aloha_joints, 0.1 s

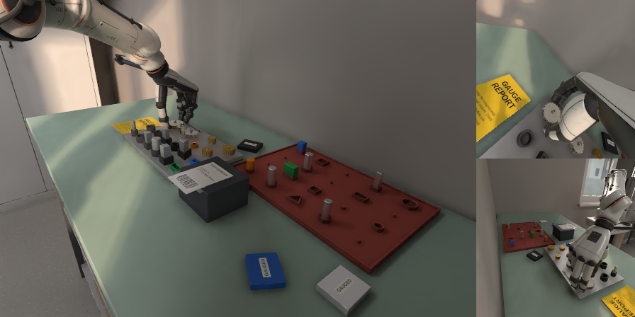R joints -42 55 54 -33 44 23, 711 543 40, 0 0 -100, 94 34 0, 63, tips 21 24 177, 33 108 178, 9 108 178, -13 56 90, -30 55 83. Torso joints 479. Base. Camera 278 -319 394, 57 68 -46, 78 -63 3
[-0.730, 0.964, 0.937, -0.573, 0.771, 0.409, 0.46, 0.021, 0.024, 0.177, 0.033, 0.108, 0.178, 0.009, 0.108, 0.178, -0.013, 0.056, 0.090, -0.030, 0.055, 0.083, 0.479, 0.000, 0.000, 0.000]

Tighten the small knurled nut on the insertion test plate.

[-0.730, 0.963, 0.939, -0.573, 0.770, 0.410, 0.45, 0.021, 0.025, 0.177, 0.033, 0.107, 0.178, 0.009, 0.106, 0.178, -0.014, 0.057, 0.094, -0.030, 0.056, 0.084, 0.479, 0.000, 0.000, 0.000]
